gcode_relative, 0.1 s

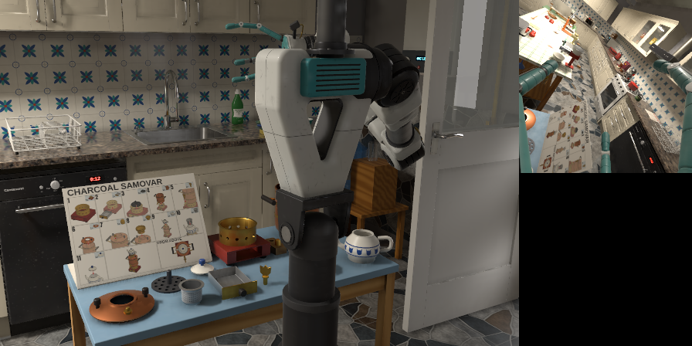R 512 -112 655, 40 91 -13, 91 -38 15, 160, tips 0 -86 200, 75 43 200, -75 43 200. Base. Camera -771 620 698, 82 -52 -25, -54 -84 1

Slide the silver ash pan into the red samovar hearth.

G91 G1 X-7.0 Y-2.0 Z-22.1 A-0.1 B3.5 C-1.9 S142.9
M100 (thumb) 0.0 4.6 0.0
M100 (index) -3.9 -2.4 0.0
M100 (middle) 3.5 -2.4 0.0
M100 (base) 0.1 -0.3 0.0
